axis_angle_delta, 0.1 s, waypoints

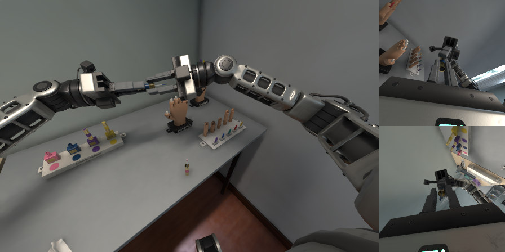R 489 -16 252, 19 97 -18, -71 1 -71, 25. L 490 14 252, 0 -100 0, -71 0 71, 13. Base. Head -16 41. Camera 121 -23 401, 73 -21 -65, -27 -96 0

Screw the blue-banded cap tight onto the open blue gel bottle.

right position: 0.0 0.0 0.0; rotation: -0.70 0.71 -0.06 0.5; gripper: 4.4
left position: 0.0 0.0 0.0; gripper: 0.0
base: 0.0 0.0 0.0
head: 0.1 0.0
